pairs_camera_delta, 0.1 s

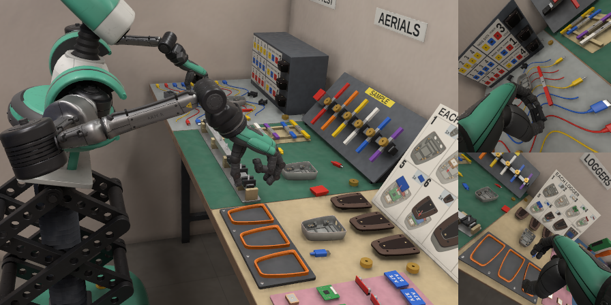R 52 55 1063, -4 91 42, 95 -10 29, 51, tips 16 14 124, 24 79 125, 6 80 125, -10 40 66, -21 39 60. L -118 -214 1871, -3 90 43, -93 13 -34, 26, tips 15 -26 124, 23 -67 125, 6 -67 125, -10 -41 58, -21 -41 53. Base. Camera 670, 4 -91 -42

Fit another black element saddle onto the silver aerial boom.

R: position x=+0 y=+0 z=+0 grip=-1 thumb thumb_x=+0 thumb_y=+1 thumb_z=+0 index index_x=+0 index_y=+0 index_z=+0 middle middle_x=+0 middle_y=+0 middle_z=+0 little little_x=+0 little_y=+0 little_z=+0 | L: position x=+14 y=+12 z=-49 rotation rx=+0.0 ry=+0.9 rz=+0.4 grip=-15 thumb thumb_x=+2 thumb_y=-27 thumb_z=-10 index index_x=-2 index_y=+13 index_z=-4 middle middle_x=+0 middle_y=+13 middle_z=-5 ring ring_x=-1 ring_y=-1 ring_z=-2 little little_x=+0 little_y=-1 little_z=-2 | base forward=+0 left=+0 turn_left=+0.0
